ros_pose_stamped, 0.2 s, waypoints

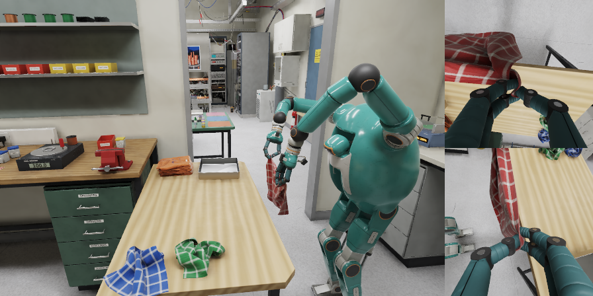R 437 -137 177, 33 47 -82, 94 -21 27, 0, tips 0 -1 141, 12 6 145, -12 3 144. L 473 147 166, 27 -5 -96, -2 100 -6, 0, tips 0 3 141, 12 -8 145, -12 -4 145. Base. Camera 820 1114 668, -9 -94 -32, -99 10 -2
right_pose: {position: {x: 0.4366, y: -0.1366, z: 0.1772}, orientation: {x: -0.719, y: -0.626, z: -0.295, w: 0.071}}
right_gripper: {position: 0.0000}
right_thumb: {thumb_x: 0.0000, thumb_y: -0.0011, thumb_z: 0.1407}
right_index: {index_x: 0.0115, index_y: 0.0058, index_z: 0.1454}
right_middle: {middle_x: -0.0115, middle_y: 0.0030, middle_z: 0.1439}
left_pose: {position: {x: 0.4728, y: 0.1473, z: 0.1664}, orientation: {x: -0.014, y: 0.990, z: -0.029, w: 0.134}}
left_gripper: {position: 0.0000}
left_thumb: {thumb_x: 0.0000, thumb_y: 0.0031, thumb_z: 0.1412}
left_index: {index_x: 0.0115, index_y: -0.0075, index_z: 0.1450}
left_middle: {middle_x: -0.0115, middle_y: -0.0039, middle_z: 0.1446}
base: {forward: 0.0000, left: 0.0000, turn_left: 0.000}

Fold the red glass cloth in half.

right_pose: {position: {x: 0.4406, y: -0.1377, z: 0.1540}, orientation: {x: -0.719, y: -0.626, z: -0.295, w: 0.071}}
right_thumb: {thumb_x: 0.0000, thumb_y: 0.0187, thumb_z: 0.1276}
right_index: {index_x: 0.0115, index_y: -0.0146, index_z: 0.1340}
right_middle: {middle_x: -0.0115, middle_y: -0.0148, middle_z: 0.1344}
left_pose: {position: {x: 0.4764, y: 0.1494, z: 0.1388}, orientation: {x: -0.013, y: 0.990, z: -0.027, w: 0.135}}
left_thumb: {thumb_x: 0.0000, thumb_y: -0.0172, thumb_z: 0.1282}
left_index: {index_x: 0.0115, index_y: 0.0141, index_z: 0.1337}
left_middle: {middle_x: -0.0115, middle_y: 0.0140, middle_z: 0.1342}
base: {forward: 0.0000, left: 0.0001, turn_left: 0.000}
